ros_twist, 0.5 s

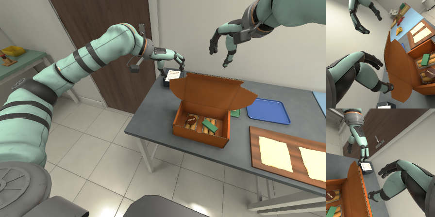R 533 9 1164, 15 5 -99, 76 63 15, 51, tips 13 8 104, 17 71 106, 3 71 105. L 551 152 1075, 25 -24 -94, -44 84 -33, 51, tips 13 -7 104, 18 -71 106, 4 -71 105. Base. Head 20 42. Camera 139 30 1361, 61 25 -76, 34 -94 -4

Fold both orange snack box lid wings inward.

right_twist: {linear: {x: 0.084, y: -0.088, z: -0.041}, angular: {x: -0.18, y: -0.06, z: 1.05}}
right_gripper: {position: 0.051}
right_thumb: {thumb_x: 0.000, thumb_y: 0.000, thumb_z: 0.000}
right_index: {index_x: 0.000, index_y: 0.000, index_z: 0.000}
right_middle: {middle_x: 0.000, middle_y: 0.000, middle_z: 0.000}
left_twist: {linear: {x: 0.023, y: 0.018, z: -0.018}, angular: {x: 0.37, y: -0.37, z: -0.88}}
left_gripper: {position: 0.051}
left_thumb: {thumb_x: 0.000, thumb_y: 0.000, thumb_z: 0.000}
left_index: {index_x: 0.000, index_y: 0.000, index_z: 0.000}
left_middle: {middle_x: 0.000, middle_y: 0.000, middle_z: 0.000}
cmd_vel: {linear: {x: 0.000, y: 0.000}, angular: {z: 0.000}}
head: {pan: 0.00, tilt: 0.00}
